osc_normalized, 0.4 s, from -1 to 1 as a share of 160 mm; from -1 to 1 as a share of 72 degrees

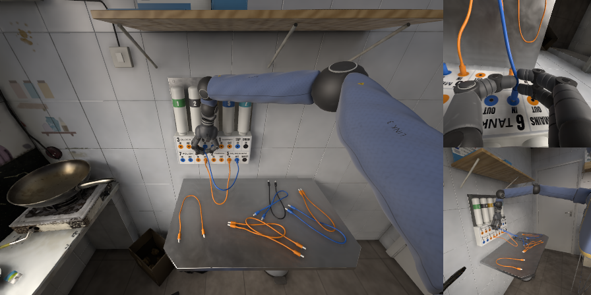R 873 200 294, 10 17 -98, -23 96 14, 0, tips 0 -13 158, 15 8 160, -15 11 159. Base. Head 7 31. Camera 146 10 773, 85 11 -52, 13 -99 0

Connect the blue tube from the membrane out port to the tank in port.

[0.021, 0.004, 0.001, 0.000, 0.000, 0.000, 1.00, 0.000, 0.000, 0.000, 0.000, 0.000, 0.000, 0.000, 0.000, 0.000, 0.000, 0.000, 0.000, 0.000, 0.000]
